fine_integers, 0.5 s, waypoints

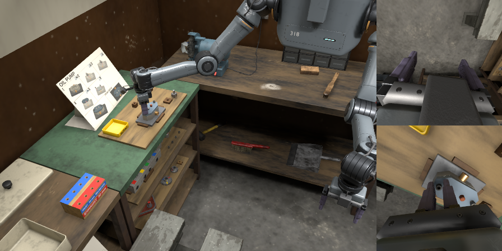R 360 -696 87, 0 0 -100, -67 -74 0, 20. L 579 276 162, 0 0 -100, 0 -100 0, 94. Base. Camera 1337 219 1044, -65 -43 -63, -52 85 -5
35974,-69566,8741,-29317,11279,-17,1983,57879,27623,16207,-31411,1,-4,9400,0,0,0

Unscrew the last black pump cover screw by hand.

36019,-69586,8784,-20126,24161,21,0,57894,27599,16210,-31416,1,-1,9400,11,0,2
